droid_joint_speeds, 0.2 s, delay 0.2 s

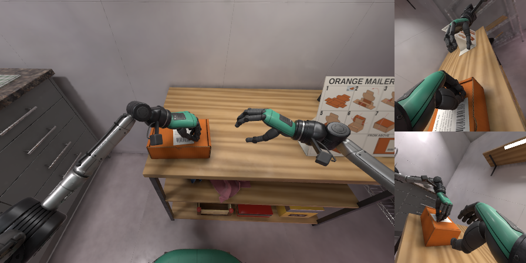R joints 13 58 -16 108 135 -42 -71, 473 -155 934, 22 70 -69, 40 58 71, 50, tips 15 14 124, 21 79 125, 4 79 125, -12 80 121, -27 82 109. L joints 38 28 -35 103 66 -66 -31, 499 12 871, 10 -23 -97, -34 91 -25, 0, tips 15 -47 122, 22 -54 126, 5 -49 126, -13 -47 121, -28 -50 110. Torso joints 235. Base. Head 0 39. Camera 143 -1 1287, 68 0 -73, 0 -100 0

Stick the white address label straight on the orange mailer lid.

[0.00, 0.00, 0.00, 0.00, 0.00, 0.00, 0.00, 0.48, 0.000, 0.000, 0.000, 0.000, 0.000, 0.000, 0.000, 0.000, 0.000, 0.000, 0.000, 0.000, 0.000, 0.000, 0.000, -0.02, 0.04, 0.03, 0.01, 0.04, 0.00, -0.04, 1.00, -0.001, 0.021, 0.007, 0.001, -0.010, 0.003, -0.003, -0.006, 0.000, 0.000, 0.000, 0.000, 0.000, 0.000, 0.000, 0.000, 0.000, 0.000, 0.00, 0.00, 0.00]
